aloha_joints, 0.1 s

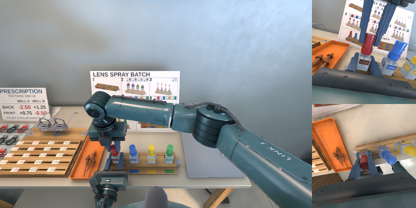R joints 72 -14 -85 66 72 -91 79, 403 158 906, -2 0 -100, 1 -100 0, 22. L joints 20 43 -86 113 -65 -79 -72, 402 158 850, 100 1 -8, 1 -100 0, 31. Torso joints 426. Base. Head 0 40. Camera 114 0 1363, 76 0 -64, 0 -100 0
[0.350, 0.758, -1.502, 1.964, -1.132, -1.377, -1.264, 0.28, 1.263, -0.246, -1.485, 1.159, 1.249, -1.596, 1.375, 0.20, 0.426, 0.000, 0.000, 0.000, 0.001, 0.700]

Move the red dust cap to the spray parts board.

[0.349, 0.758, -1.502, 1.964, -1.132, -1.378, -1.263, 0.19, 1.271, -0.245, -1.478, 1.164, 1.253, -1.606, 1.378, 0.12, 0.426, 0.000, 0.000, 0.000, -0.001, 0.700]
